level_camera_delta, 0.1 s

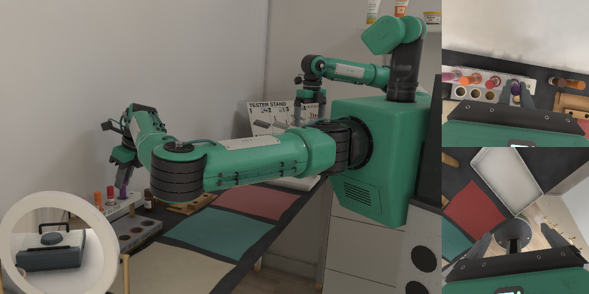R 336 301 1518, 0 100 0, 83 0 56, 110. L -269 415 1122, -31 94 16, 46 0 89, 18. Base. Camera 567, 1 26 97, 100 -3 0

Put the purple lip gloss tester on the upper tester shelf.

R500500500500500500500 L500504499500500500482
